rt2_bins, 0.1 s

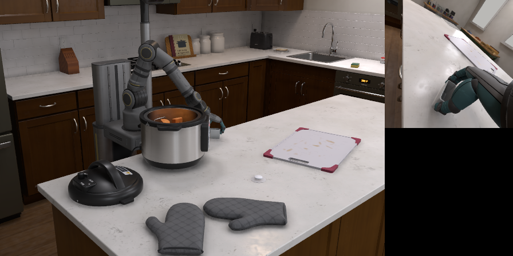R 352 289 38, -15 19 -97, 76 65 1, 45, tips 12 8 105, 18 65 106, 3 66 105. Base. Camera 1816 -1118 753, -72 61 -33, 65 76 0

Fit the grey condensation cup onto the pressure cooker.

0 128 128 128 128 128 128 158 128 128 128 128 128 128 128 128 128 128 128 128
